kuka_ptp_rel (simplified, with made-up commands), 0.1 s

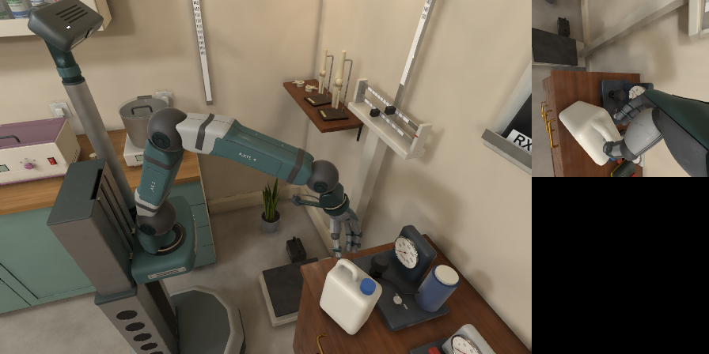R joints 28 14 94 42 -66, 543 -283 1111, -10 -57 -81, 85 38 -37, 45, tips 15 17 124, 21 77 125, 4 77 125. Torso joints 603. Camera 221 -652 1740, 21 73 -65, 96 -27 0

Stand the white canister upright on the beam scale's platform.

PTP_REL {A1 0.09, A2 0.17, A3 0.03, A4 -0.20, A5 -0.08}
GRIP(41.1)
SET_thumb({thumb_x -0.1, thumb_y 2.5, thumb_z 0.0})
SET_index({index_x 0.0, index_y -2.1, index_z -0.8})
SET_middle({middle_x 0.0, middle_y -3.3, middle_z -0.2})
